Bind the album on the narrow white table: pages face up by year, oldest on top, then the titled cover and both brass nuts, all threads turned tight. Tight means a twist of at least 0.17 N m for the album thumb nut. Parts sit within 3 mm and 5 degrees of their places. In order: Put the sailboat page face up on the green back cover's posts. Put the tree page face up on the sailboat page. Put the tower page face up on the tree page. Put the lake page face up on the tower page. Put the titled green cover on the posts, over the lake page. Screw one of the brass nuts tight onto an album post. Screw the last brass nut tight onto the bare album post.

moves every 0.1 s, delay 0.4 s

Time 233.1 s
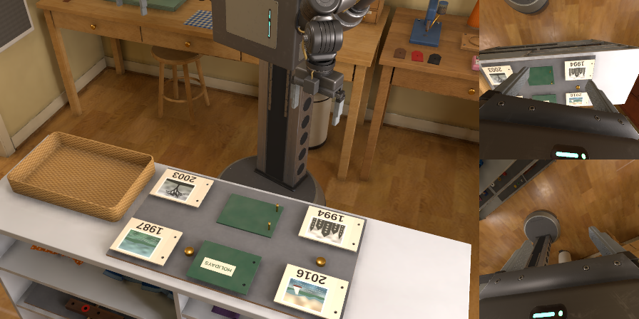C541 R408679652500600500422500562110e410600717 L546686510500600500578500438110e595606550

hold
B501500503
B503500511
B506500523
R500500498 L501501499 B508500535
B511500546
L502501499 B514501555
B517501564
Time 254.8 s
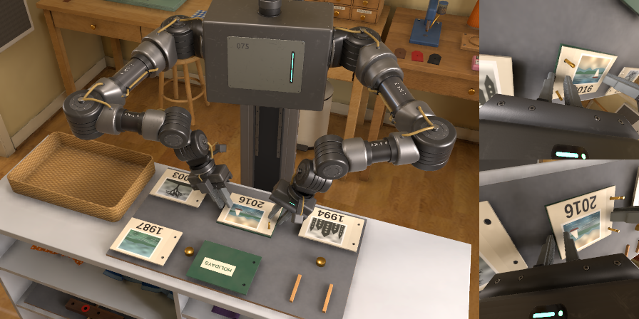C541 R488754495540591486584458467019e400685510 L521754482461590517415457531019e609682475

R500484500e502482498 L500485501
Re500494500 L500495500
L500499500
hold
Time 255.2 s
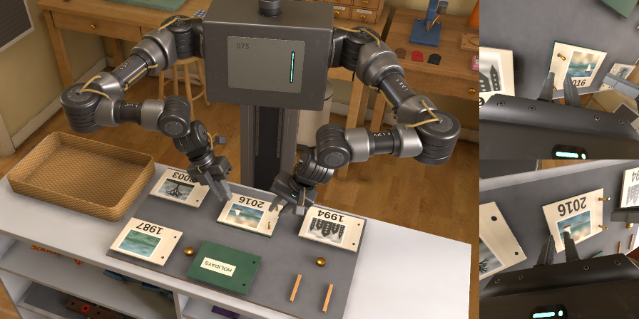C541 R488746495540591486584458467019e400679510 L522746482461590517415457531019e609677474

hold
hold
B500500495
B500500481
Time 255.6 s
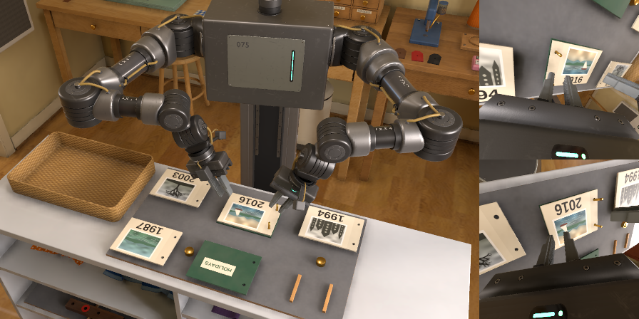C541 R488743495540591486584458467019e400674509 L522743482461590517415457531019e610674474

L499500500 B500500461
B500500446
R497500501 B500500441
L498500500 B500500446
B500500460
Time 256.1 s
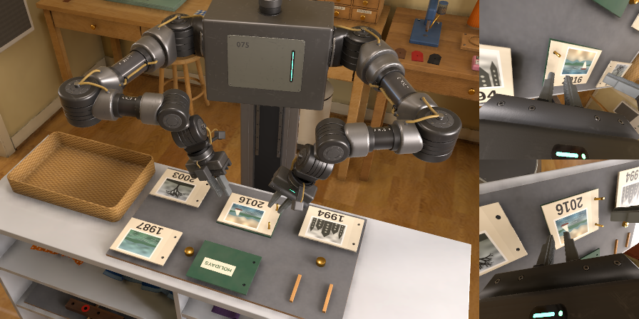C541 R487743496540591486584458465019e399674511 L520743482461590518416457533019e607674473

L502500500 B500500481
R502500499
L503500499
hold
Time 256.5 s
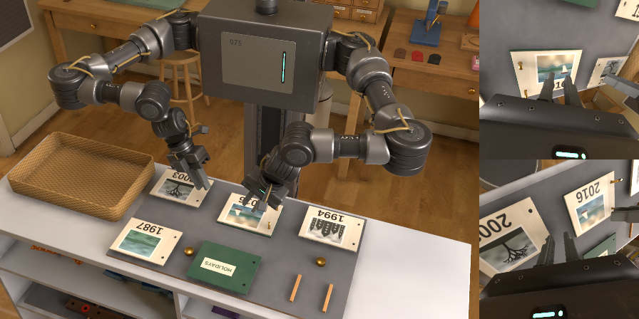C541 R471743503537591480577458453019e387674532 L502743484464590524422457546019e587674461

R500500500
hold
hold
hold
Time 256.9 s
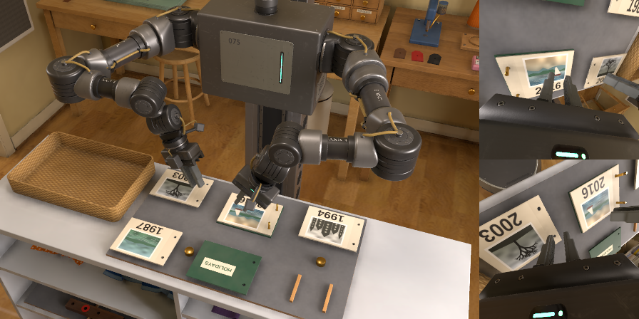C541 R468743504536591478576458450019e385674536 L498743485465590525424457548019e583674459

R493500504501498502529 L493500506500498500500
R483501509502497505500 L484500514500496500500
R471501516503495508500 L472500523499494500500
R464502520503493510500 L465500529499493500500
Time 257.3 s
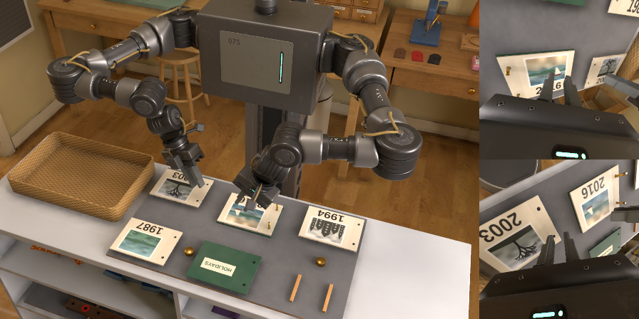C541 R468743504536591478576458450019e385674536 L499743485465590525423457548019e583674459

R459504523504491511500 L460502534499492500500
R459508523505491511500e490478514 L460506534499491500500
R463513520505492510500e493480511 L465512530499492500500
R471516516504493508500e496486507 L472516524499493501500
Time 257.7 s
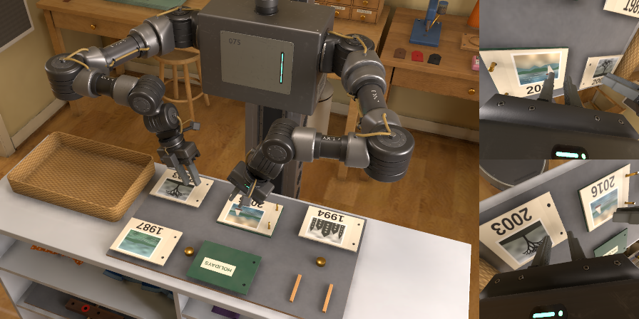C541 R463743507531593482580464453039e383672538 L493743490464590523421457544019e577675459

R481515511503496505500e497497505 L482517516
R489511506e497500504 L490514509
R496507503e499504502 L497508503
L499502501
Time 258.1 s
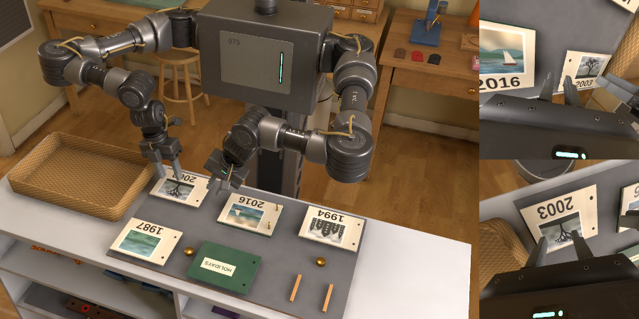C541 R446746517519598491590479461048e379665544 L477746503462591517416458535019e556678461

hold
R500499499
hold
R501502500 L500503500
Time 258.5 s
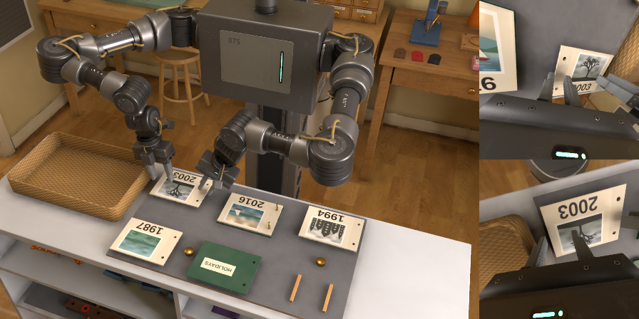C541 R441751520515599494592484464048e377665546 L472751508460591515416458533019e550683463

R503505500 L501505501
R503507500 L501507501
R501507500 L500507500
R501505500 L498506500
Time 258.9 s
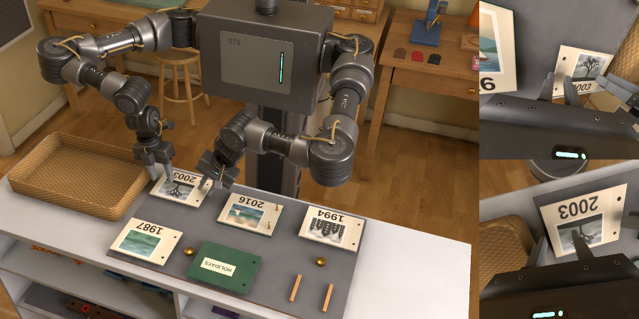C541 R441752520515599494592484464048e377665546 L472751508460590515416457533019e550683463

R502503500 L496503501
R504501499 L495501502
R505500498 L495500503
R504500498 L496500502
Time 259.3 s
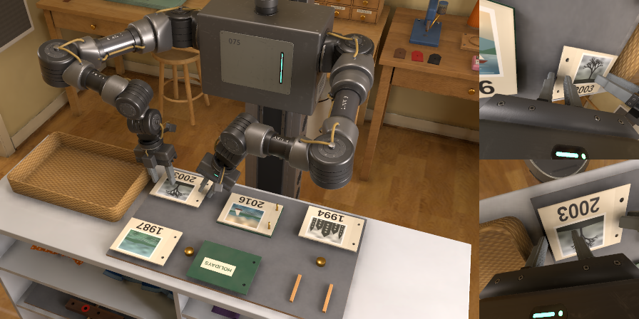C541 R442754520515599494592484464048e378667545 L472754508460590515416457533019e550685464

hold
hold
R503499499
hold
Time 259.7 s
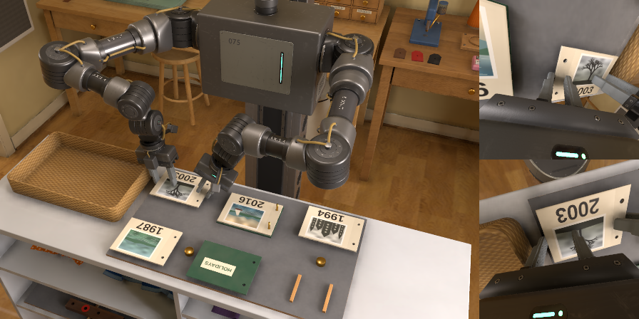C541 R443755520514599494592485464049e379668544 L471755509461591515415458533021e548686464

hold
R503491499 L497491501
R504482498 L498482501
R509473496 L504473498
R517470492 L512470495
R531478485 L525478487501500501500e531481490
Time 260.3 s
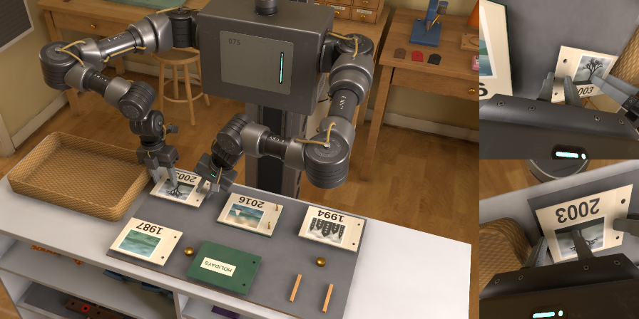C541 R443755519514599494592485464049e379668543 L471755509461591515415458533021e547685464

R543488479 L537489481
R550496475 L545496477
R552498474e546497462 L546498476
R551499475e546497466 L545500477
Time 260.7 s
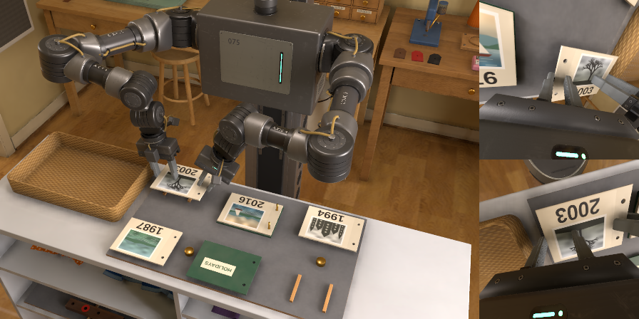C541 R445746518514599494592485464049e381661541 L473746507461591515415458533021e550678463

R550499476 L544500478
R550499476 L544500478
R549499476 L543500478
R545502478 L539503480
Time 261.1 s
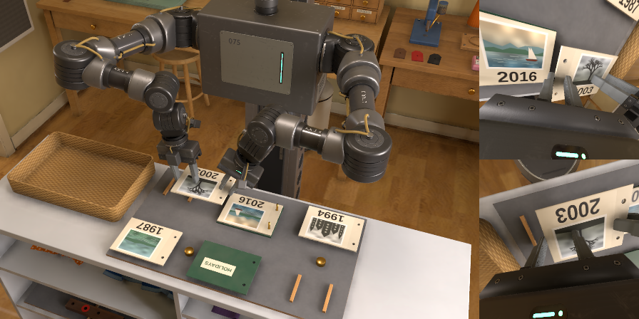C541 R462743509514599495592485464049e396658526 L490743498461591515415458533021e570675459

R538505482 L532505484
R528507487 L522507490
R518506491 L513507493
R511504495 L505505497
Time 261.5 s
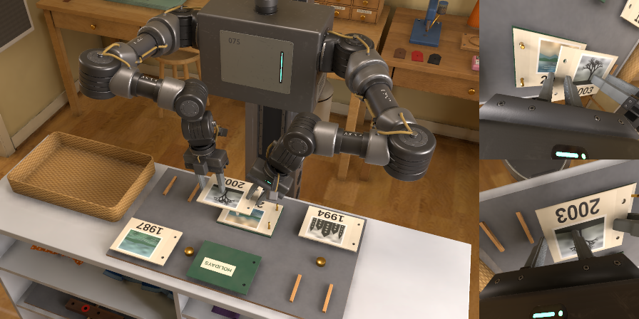C541 R481743499513599495592486464049e415658515 L509743489461591515415458533021e594676460

hold
hold
hold
R503500499500500500500 L498501501
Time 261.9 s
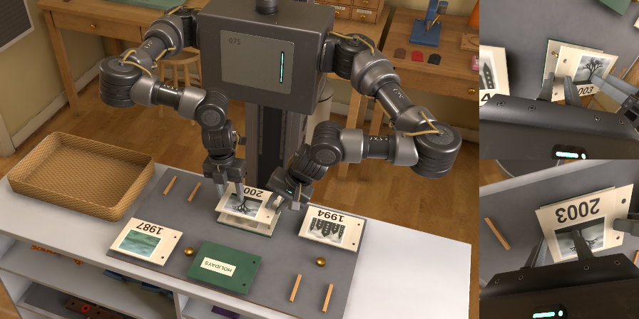C541 R492746494513599495592486464049e426661511 L520746483461591515415458533021e607677464

L498503501501500502500
R504503499 L498505501
R503505499 L498506501
R503506499 L497505501
R502505499 L497505501
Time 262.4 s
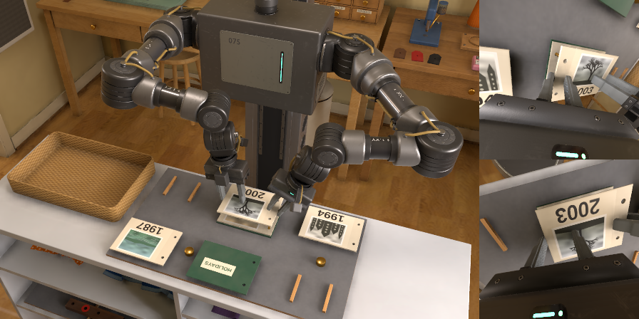C541 R493746493513599495592486464049e427661510 L521746483461591515415458533021e607678464

R503504500 L497505502
R504504499 L498505502
R504502499 L498503501
hold
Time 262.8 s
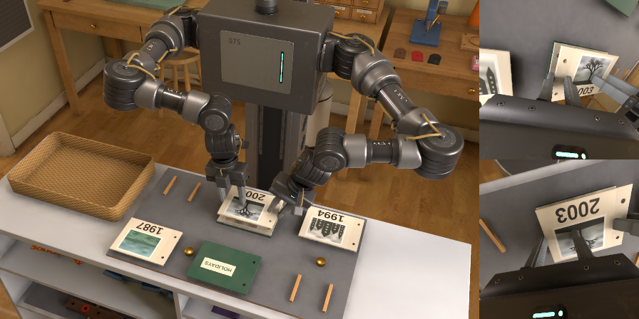C541 R493748493512599495592487464049e428662510 L521749482460590516416457532021e608680465

hold
hold
R503503499 L497503501
R503507499 L498507501
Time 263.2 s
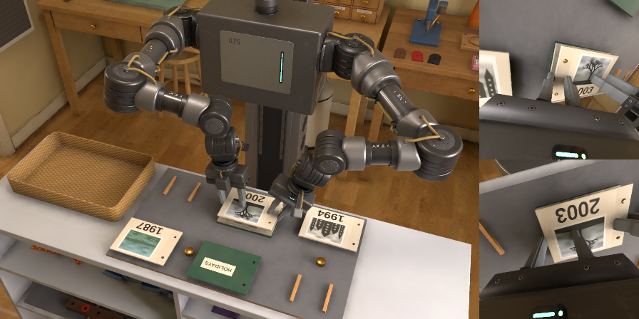C541 R493750493512599495592487464049e428664510 L521750483460590516416457532021e608681465

R503508499 L498509502
R503506499 L498508501
R501503500 L499504501
R499501501 L501501500
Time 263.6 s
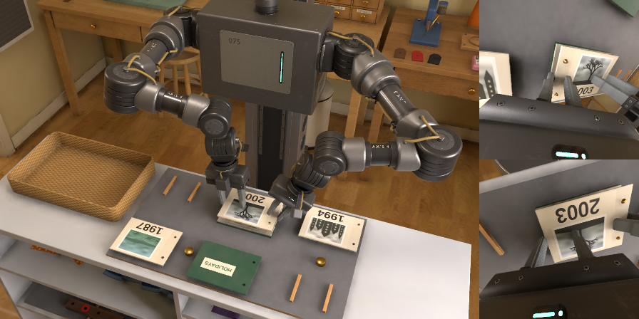C541 R493751493512599495592487464049e428664510 L521751482460590516416457533021e608681465

R497500501 L502501499e505498501
R496500501 L504501499e505496501
Re499497501
hold
